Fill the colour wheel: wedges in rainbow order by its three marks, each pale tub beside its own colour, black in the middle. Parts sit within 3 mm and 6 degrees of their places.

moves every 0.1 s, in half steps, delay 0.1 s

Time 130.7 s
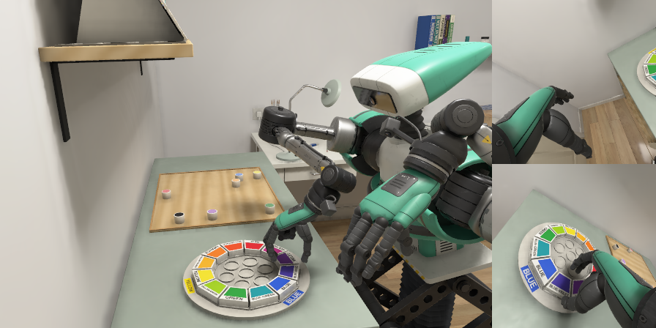C519 R521623455499600500402499521056t515511624i524582626m507582626r490541562l478540557e520560529 L545579377500600500591500542096t515512623i521394624m504394625r487393622l472396602e630580358

Rr500500502
hold
Rr500499501l501500501
Rt500499500i500502500m499499500
Rt500494501i498507501m499489496r500500501
Rt500486501i495515501m498470479
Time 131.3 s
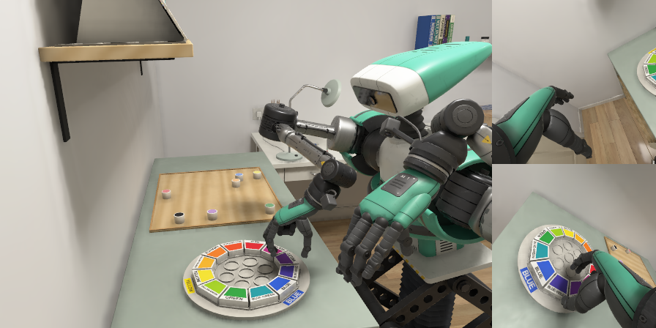C519 R521622455500600500402500521057t515509625i523585626m506578624r490540565l479540559e520560529 L545579376500600500591500542096t515512623i521394624m504394625r487393622l472396602e630580358

Rt500481499i494516499m500465461
Rt500484498i494515497m501477458
Ri496509497m501492476l500499501
Rt500496499m500498492
Rm500500495
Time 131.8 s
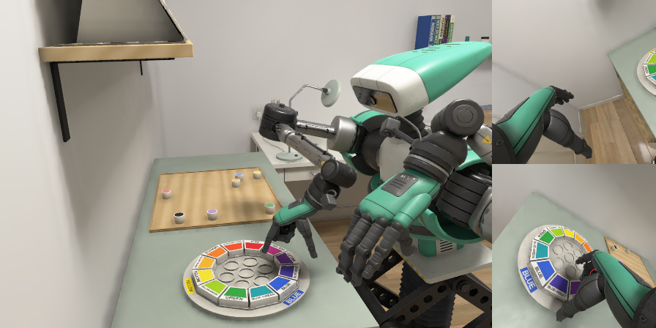C519 R521622455500600500402500521071t515489623i516605624m506543578r490541566l479539560e520560529 L545578376500600500591500542096t515512623i521394624m504394625r487393622l472396602e630580358

Rr500499500
hold
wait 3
R490496513t500501501i500494502
R479494526t500507501i500486502
R464496548t500512501i500483501
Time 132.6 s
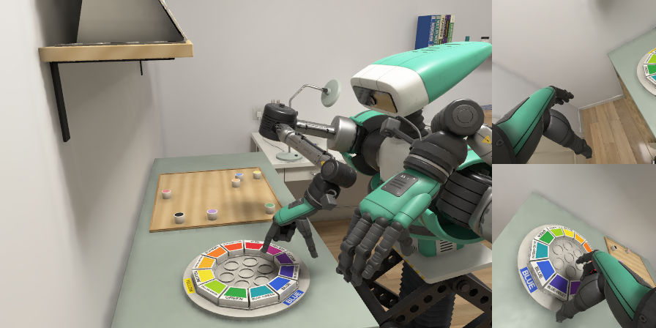C519 R521622456500600500402500521071t515488623i515604624m506543574r490540566l479539560e520560530 L545579376500600500591500542096t515512623i521394624m504394625r487393622l472396602e630580358

R450498565t500514501i500488500
R434500585i499490500e508498601
R422500598i499488500e517502612
R417498607t500503498i500494500e528504621
R418498609t500508500i500495500e535512613
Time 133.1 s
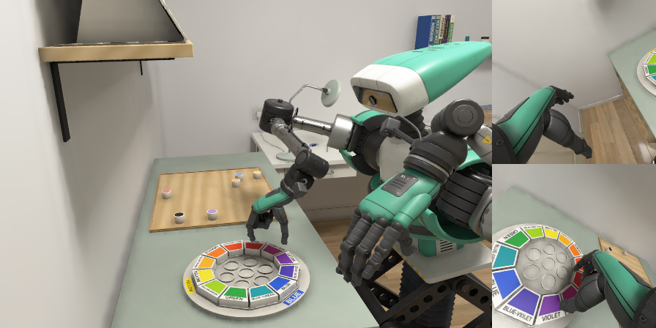C519 R505621476500600500402500521042t515504625i515579625m506543574r490540566l479539560e523561558 L545579376500600500591500542096t515512623i521394624m504394625r487393622l472396602e630580358

R417498607t500511500e542510604
R417500607t500501500i500498500
R417500607t500504499i501492499m500500499r500501499l500501499
R417498607t500501500i500499500m501500500r500501500
R417498607t500505500m500500501e545516559
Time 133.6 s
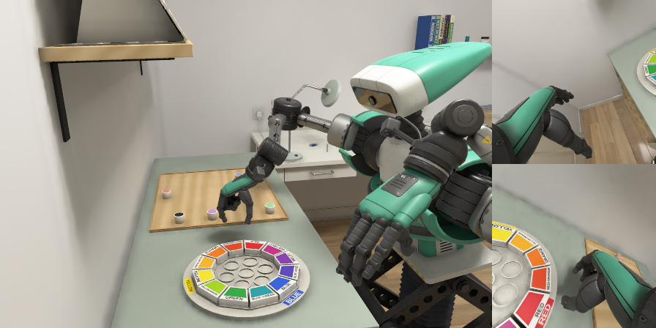C519 R484621503500600500402500521031t515513624i515573625m506543573r490540565l479539559e534565582 L545578377500600500591500542096t515512623i521394624m504394625r487393622l472396602e630580358

R417500607i500499500m500500501r500500501e544508551
R417498607t501509499i501491499m500500498r500500498l500500499
R419500606t500501500i500499500m500501500r500499500l500500501
R419500606t499500500i500504500m500500501
R417498607t499498500
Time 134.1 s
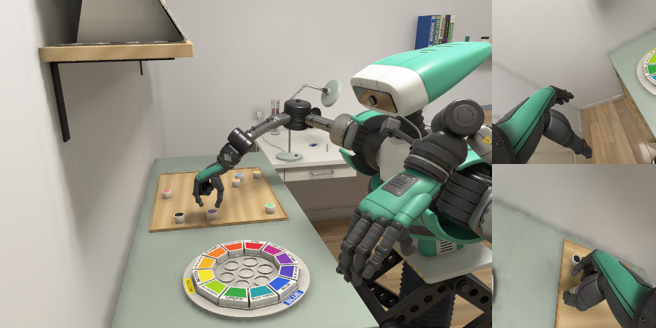C519 R463622530500600500402501521024t515519624i515572625m506544573r490540565l478539559e543569591 L545579377500600500591500542096t515512623i521394624m504394625r487393622l472396602e630580358

R417498607
R417500607e500500500
R417498605
R417498605
R418502604
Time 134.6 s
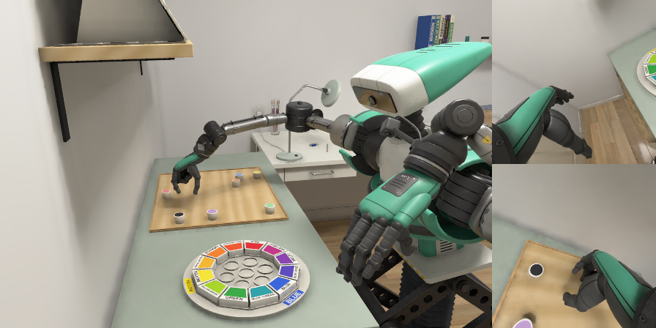C519 R442621557501600500402501521027t515518624i515576625m506543575r490540566l478539560e542570591 L545578377500600500591500542096t515512623i521394624m504394625r487393622l472396602e630580358

R420508602
R427514590
R439518572
R457522551
R471522534
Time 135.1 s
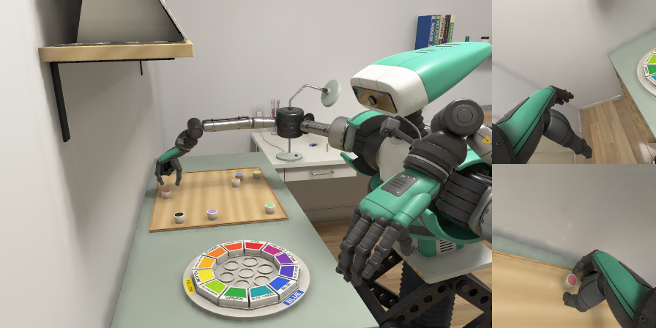C519 R425624581501600500402501521027t515518624i515576625m506543575r490540566l478539560e532574581 L545578377500600500591500542096t515512623i521394624m504394625r487393622l472396602e630580358

R483514516
R493506503
hold
hold
hold
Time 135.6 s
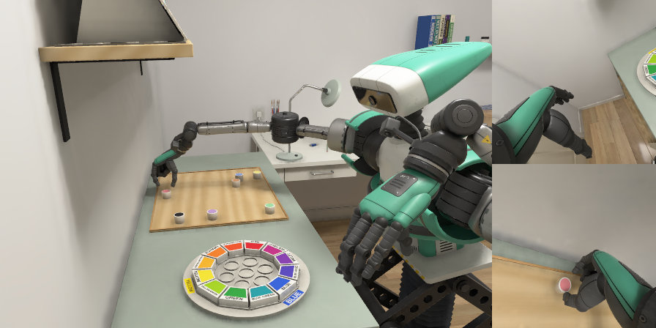C519 R422627584500600500402500521027t515518624i515576625m506543575r490540566l478539560e530576578 L545578377500600500591500542096t515512623i521394624m504394625r487393622l472396602e630580358

hold
hold
R499498498
hold
R499498498500498500500
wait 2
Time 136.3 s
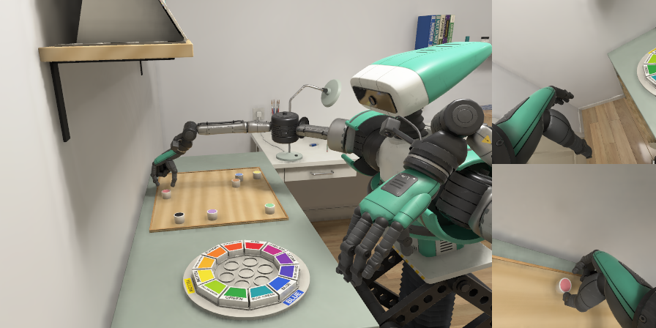C519 R422627584500600500402500520027t515518624i515576625m506543575r490540566l478539560e530576578 L545578377500600500591500542096t515512623i521394624m504394625r487393622l472396602e630580358

hold
R501510502
R501522502
R501532502
R500530500
R500524500e499502498
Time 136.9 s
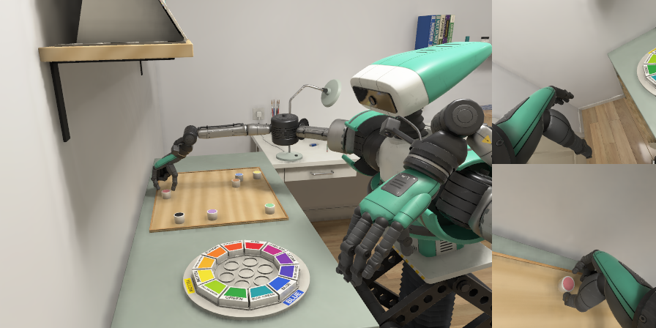C519 R422632584500600500402500520027t515518624i515576625m506543575r490540566l478539560e530578578 L545579377500600500591500542096t515512623i521394624m504394625r487393622l472396602e630580358

R500518500
hold
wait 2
Rt500503500i499498500
Rt500505500i499496500
Ri500496500
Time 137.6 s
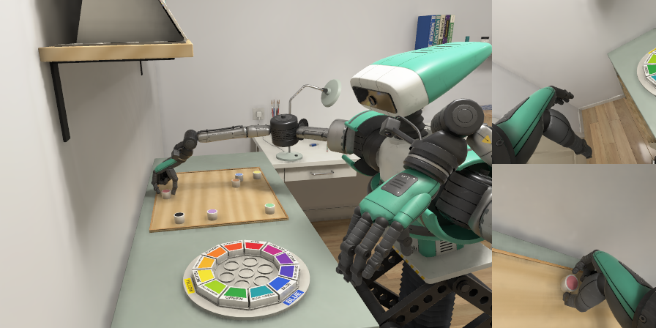C519 R422635584500600500402500520026t515518624i515575625m506543575r490540566l478539560e530578577 L545578377500600500591500542096t515512623i521394624m504394625r487393622l472396602e630580358

Rt500504500i500496500
Rt500503500i500496500
Rt500503500i500496500
Rt500503500i500496500
hold
Rt501510498i502489498m500500497r500501498l501500498
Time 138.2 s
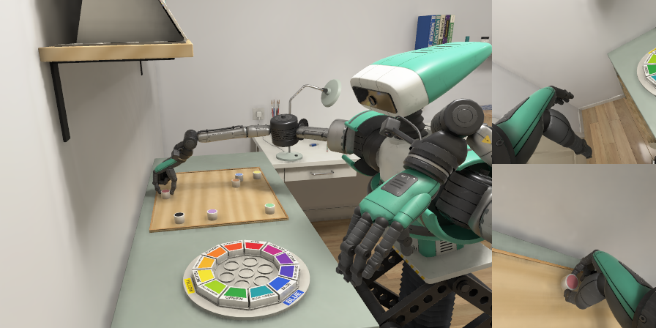C519 R422635584500600500402500520018t515524624i515570626m506543574r490540566l478539560e530578577 L545578377500600500591500542096t515512623i521394624m504394625r487393622l472396602e630580358

Rt502518495i503482495r500500497
R500498500t502519494i503482494m500500497l501500497
R500482500t501520495i502480494m500500497r500500497
R501466497m500500497r500500497l500500498
R510454487t502520495m500500497r500500497l500500498
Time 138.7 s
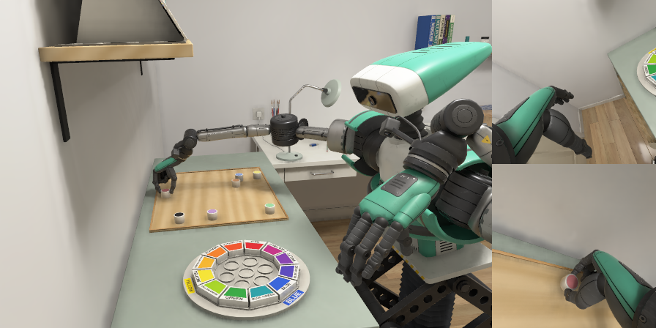C519 R422632584500600500402500520015t515525624i515568625m506543569r491540561l479540556e530577578 L545579377500600500591500542096t515512623i521394624m504394625r487393622l472396602e630580358

R521452474m500500497r500500497l500500498
R534452453
R545456433m500500497r499501498l500501498
R560470411
R571484396e534482533
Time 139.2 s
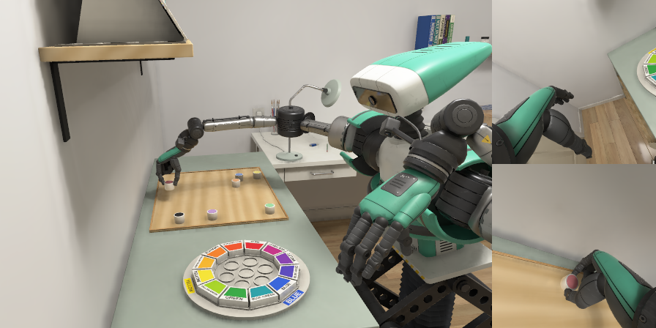C519 R431621570499600500402499520015t515526624i515568625m506543565r490540558l479541553e538571587 L545578377500600500591500542096t515512623i521394624m504394625r487393622l472396602e630580358

R576496387m500501498r500501498l500501498e528484525
R577498385499500498500e514486512
R578502386
R576500387m500501499r500502499
R578502386
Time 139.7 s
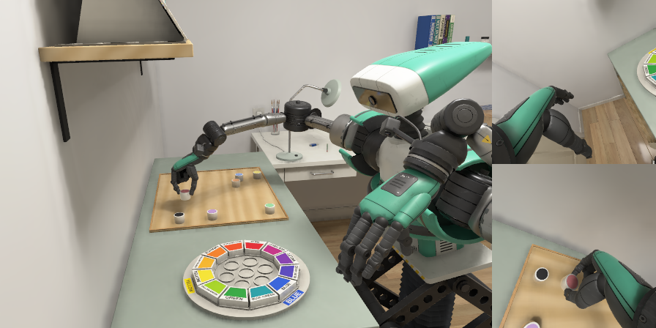C519 R450620542499600500402499521016t515526624i515568625m506545563r490542556l478542551e542568590 L545578377500600500591500542096t515512623i521394624m504394625r487393622l472396602e630580358

R577500385e483484481
R577500385
R577500385
R578500386
R576500387e459484444
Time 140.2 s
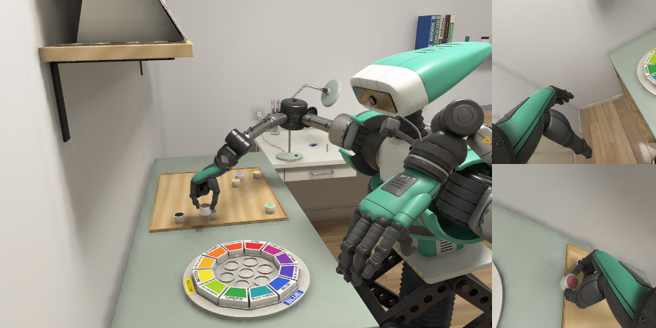C519 R467621516499600500402499521016t515526624i515568625m506545562r490543556l478542551e537566586 L545579376500600500591500542096t515512623i521394624m504394625r487393622l472396602e630580358

R576500387e458480437
R576500387e456478423
R576498387e458482416
R577500389e460488411
R567508402e466496415
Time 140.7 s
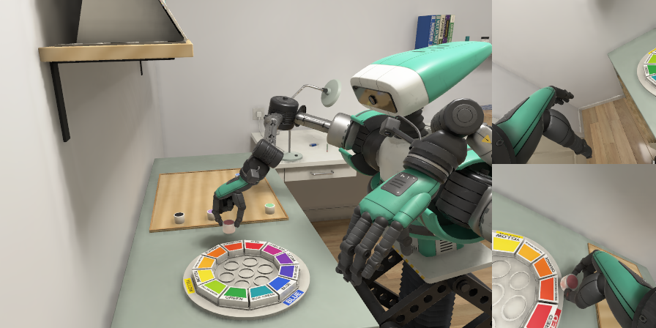C519 R488620485499600500402499521016t515526624i515568625m506545562r490543556l478542551e525561564 L545578377500600500591500542096t515512623i521394624m504394625r487393622l472396602e630580358

R555514420e474500424
R538520442e483502440
R527522460
R515530478
R506534493
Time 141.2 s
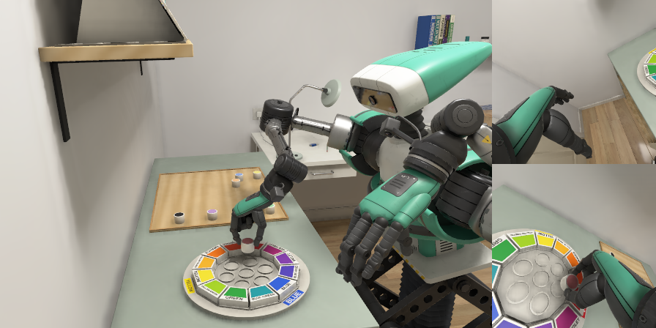C519 R498626471500600500402500520016t515526624i515568625m506545562r490543556l478542551e520562550 L545578376500600500591500542096t515512623i521394624m504394625r487393622l472396602e630580358

R500524500
hold
hold
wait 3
R501498502t500520494
hold
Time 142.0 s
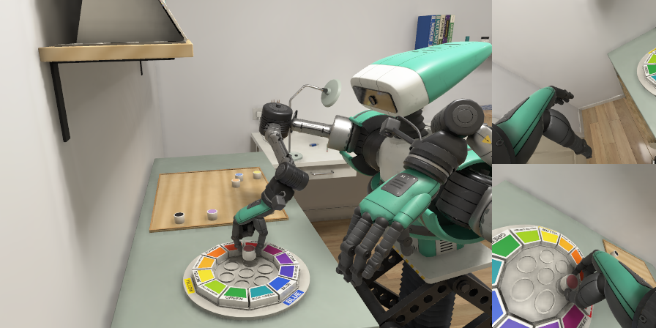C519 R498629471500600500402500520016t515526624i515568625m506545562r490543556l478542551e520564550 L545579376500600500591500542096t515512623i521394624m504394625r487393622l472396602e630580358

hold
hold
R502504499
R504508498t502519495
R504514498
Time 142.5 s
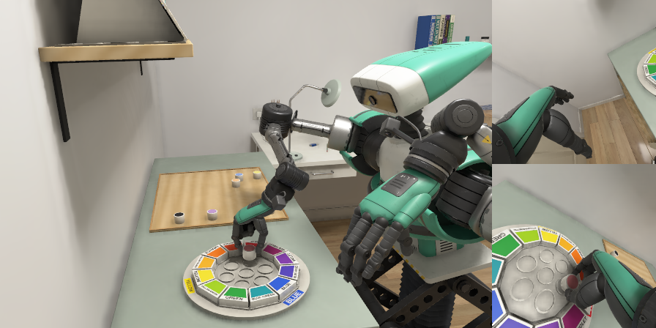C519 R498629471500600500402500520016t514526624i515568625m506545562r490543556l478542551e520564550 L545578377500600500591500542096t515512623i521394624m504394625r487393622l472396602e630580358

R502514499
R500516500
R500514500
hold
R500502500t503520495
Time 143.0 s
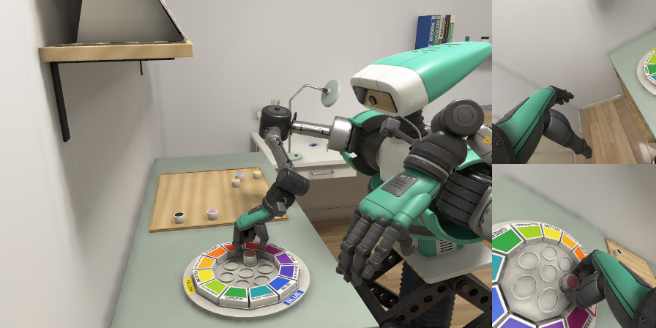C519 R498633471500600500402500520016t514526624i515568625m506545562r490543556l478542551e520566549 L545579377500600500591500542096t515512623i521394624m504394625r487393622l472396602e630580358

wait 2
R500502500t501510498i501490498
R500504500t499500500i500499500
Rt500499500i500501500
R500502500t500499500i500501500
R500494500t500498500i500502500
R500482500t500498500i500502500
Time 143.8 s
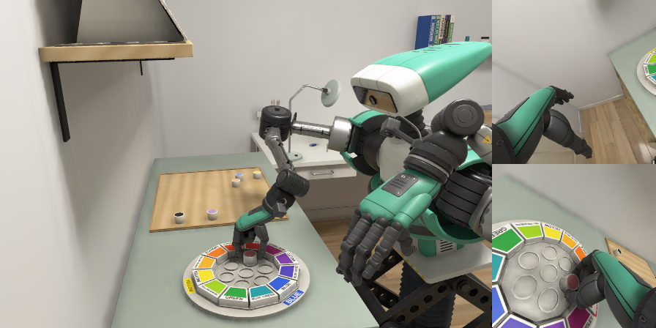C519 R498633471500600500402500520019t514523625i514570626m506545562r490543556l478542551e519566549 L545579376500600500591500542096t515512623i521394624m504394625r487393622l472396602e630580358

R500468500t501494500i501506500m500499504r500499504l500499501
R501460502i500505500m500498507r500499503l501498505e506474508
R500456515i500503500m500499508r500498506l500499504
R497458534500498500500m500500506r500499504l500499503
R494466561500496500500m500500505l500500502
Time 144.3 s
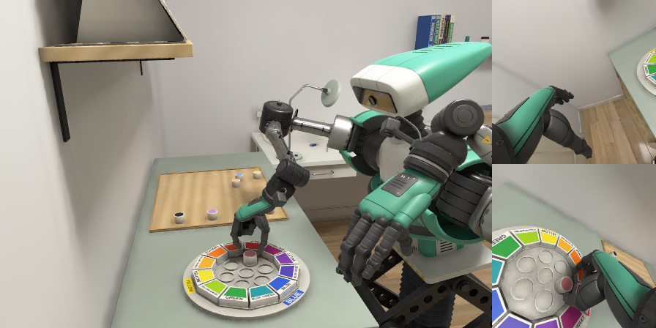C519 R498625473500600500402500520027t514518625i515576626m506543570r490541561l478540555e521561553 L545579376500600500591500542096t515512623i521394624m504394625r487393622l472396602e630580358

R492480584500494500500r500500502
R490490609500492500500r500500502l501500502e548504617
R487496627502490499500r500500502e567514630
R486498636502490499500r500500502l500500502e584520631
R487500638500490500500e602530626
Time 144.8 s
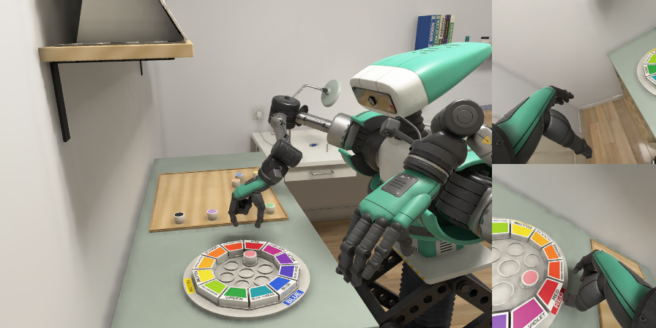C519 R496621498500600500401500514027t515517625i515576626m506543574r490541564l479539558e535563582 L545578376500600500591500542096t515512623i521394624m504394625r487393622l472396602e630580358

R487500638500490500500r500499501e614540614
R487500638500490500500e623546600
R485498639502490499500r500500501
R487500638502490499500
R486498641500492500500
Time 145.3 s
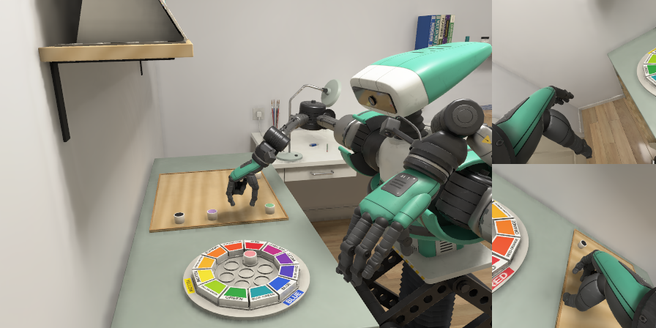C519 R492621532500600500400500504028t515517625i515576626m506543574r490540566l478540559e566575605 L545579377500600500591500542096t515512623i521394624m504394625r487393622l472396602e629580358

R488500640500492500500
R488500640502490499500
R487500638502490499500
R486500636501490502500e564526501
R486500636501490502500e548526499
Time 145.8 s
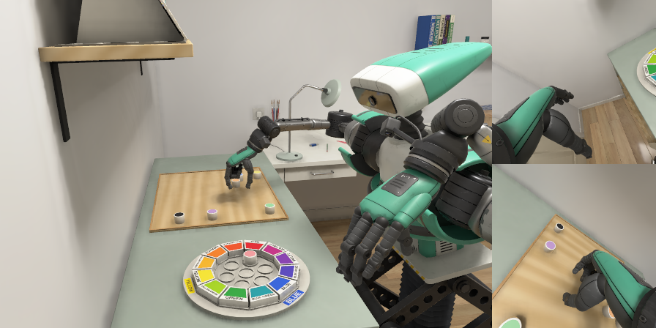C519 R489621567501600500400501496028t515517625i515576626m506543574r490540566l478540559e589583610 L545578377500600500591500542096t515512623i521394624m504394625r487393622l472396602e630580358

R487502638501490502500
R488506635502490499500
R489514618502490499500
R491518597502492499500
R494522572
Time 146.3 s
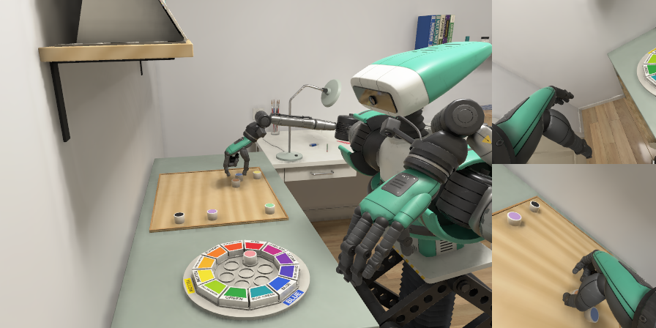C519 R486623599501600499401500488028t515517625i515576626m506543574r490540566l478540559e593585610 L545578377500600500591500542096t515512623i521394624m504394625r487393622l472396602e630580358

R495522550501496502500
R498514525
Re497508499
R500500500
hold
